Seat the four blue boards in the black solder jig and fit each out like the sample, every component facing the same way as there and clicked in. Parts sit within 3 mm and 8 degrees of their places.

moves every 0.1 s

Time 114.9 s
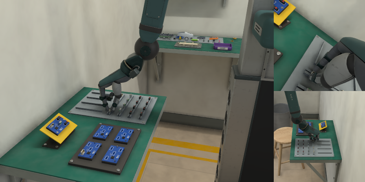C524 R479602443496599488405500533000t515537624i517555626m506544575e535466439

Rt499504500
Rt500501499i500498499m500500499
Rt500502499i500498499m500500498
Rm500500497
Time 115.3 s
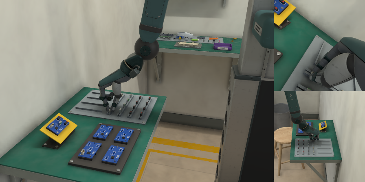C524 R479602443496599488405500533000t515537624i517553625m506544574e535466439

Rm500500497
hold
R500499500
R500498500
R500497500
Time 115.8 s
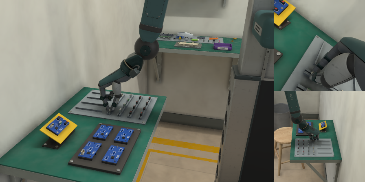C524 R479602443496599488405500533000t515538624i517553625m506544571e535466439

R500496500
R500493500
R501491500
R501487500
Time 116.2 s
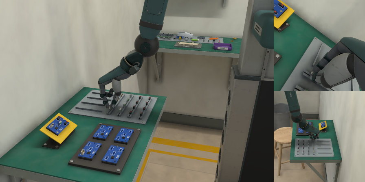C524 R479599443496599488405500533000t515538624i517553625m506544571e536463439

R501485500
R509490498500500498500
R520497495499500497500
R532500493499500496500
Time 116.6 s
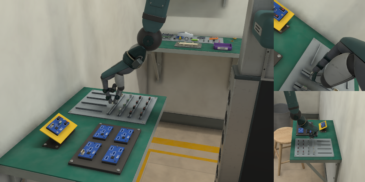C524 R483595442498599487405502533000t515538624i517553625m506544571e538458438

R539499492499500495500
R536499492499500495500
R527500493499500496500
R515501496
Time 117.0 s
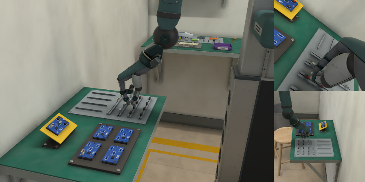C524 R497595439503599486406508533000t515538624i517553625m506544571e541454438

hold
hold
hold
B503500500
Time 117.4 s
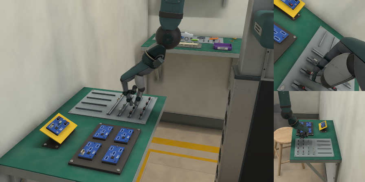C524 R499595438504599486406509532000t515538624i517553625m506544571e541454438

B512500500
B526500500
B539500501
B550500501
